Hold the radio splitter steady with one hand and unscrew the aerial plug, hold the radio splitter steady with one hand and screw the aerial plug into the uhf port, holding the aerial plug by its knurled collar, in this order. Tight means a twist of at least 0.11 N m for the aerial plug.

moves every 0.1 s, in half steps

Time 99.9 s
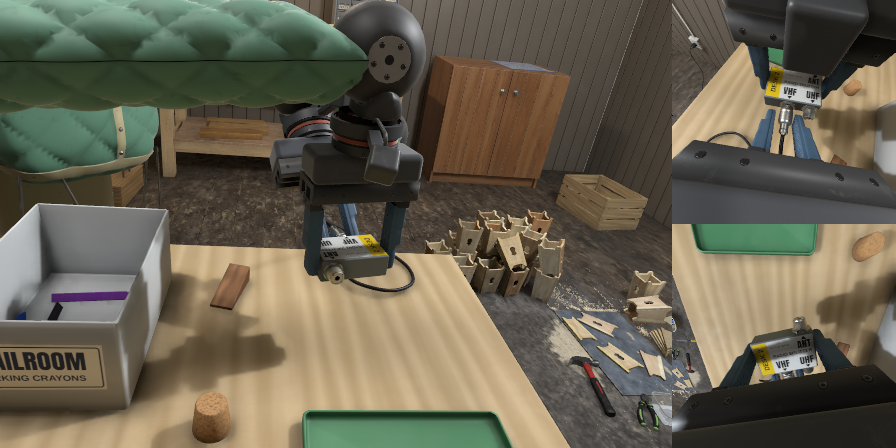C526 R513570365501600497406500467075e386524354 L510570377536566434407518468025e535574524

L504494504536498402500
L504490504534498406500
L502490504527498419500
L500492502519500445483e496448468
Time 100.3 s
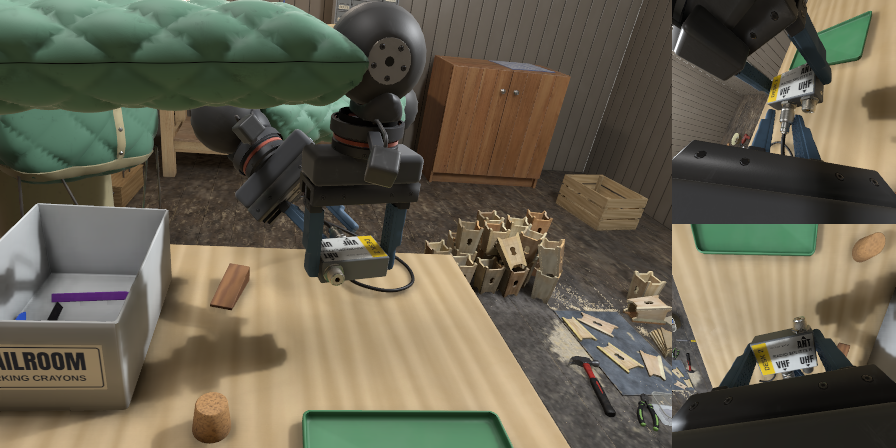C526 R513571365501600497406500467075e386524354 L511569378575541448442579479025e535556514

R500494504 L500496504512500471500e495466478
hold
hold
L500496502498500504500
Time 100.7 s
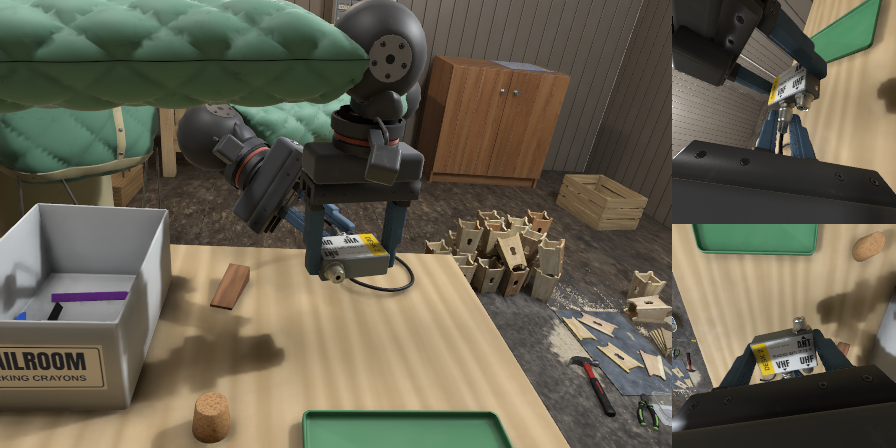C526 R513570365501600497406500467075e386524354 L512569378580534450453587483017e535551512

L498498500493500516500
R498498502 L498498500488500535500
L496500502478500565500
L494500502469500588500
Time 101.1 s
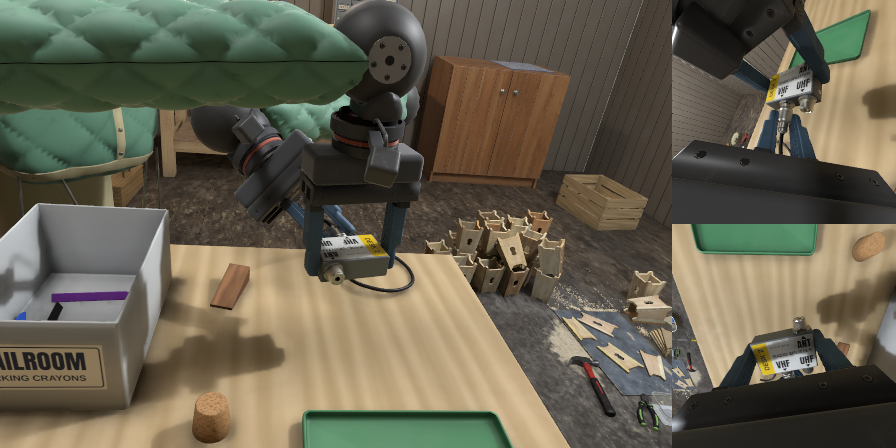C526 R513570365501600497405500468075e386524354 L511570378568550446431569477017e536557516

L492502500462500604500
R498496502498498500500 L492500500459500608500
R498496502 L490496499461500608500
R498496502 L490494497461498610500e475616551
